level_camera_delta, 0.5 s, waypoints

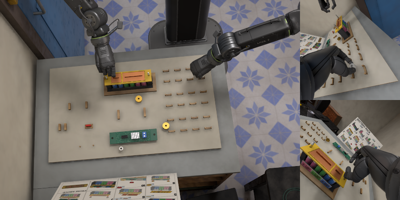R -201 1222 524, 5 97 -24, 22 -25 -94, 6, tips 14 26 90, 15 53 92, 6 37 62, -8 34 55, -18 33 50. L 110 1322 561, 0 100 0, 94 0 33, 3, tips 12 -28 104, 13 -50 106, 6 -38 53, -8 -35 48, -18 -34 44. Base. Camera 1364, -5 95 32, 100 6 0

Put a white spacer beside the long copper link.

R500500500500500500499t500500500i500499500m500500500r500500500l500500500 L429450488500500501497t503488497i502511496m500500500r500500500l500499499 B500500500
